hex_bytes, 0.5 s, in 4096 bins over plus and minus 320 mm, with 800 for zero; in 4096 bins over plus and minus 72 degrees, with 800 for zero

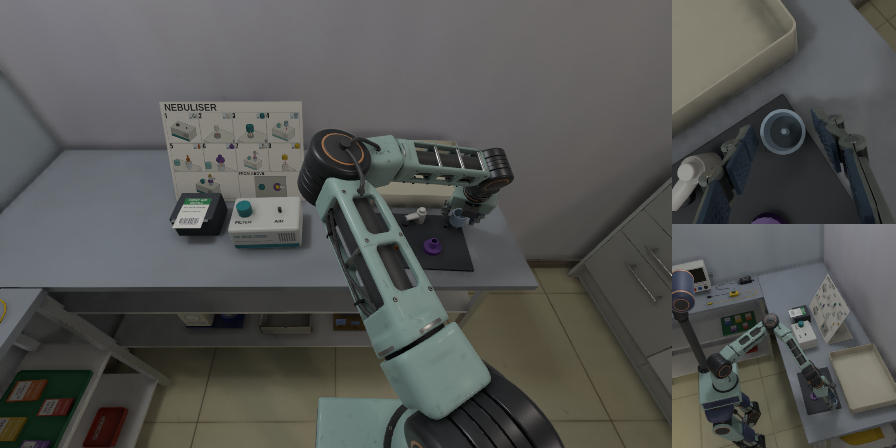R 356 631 587, 16 90 40, 93 -1 -37, 62. Head 1 49. Camera 690, 0 75 66, 100 0 0

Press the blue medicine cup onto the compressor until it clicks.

800800800800800800C58800800
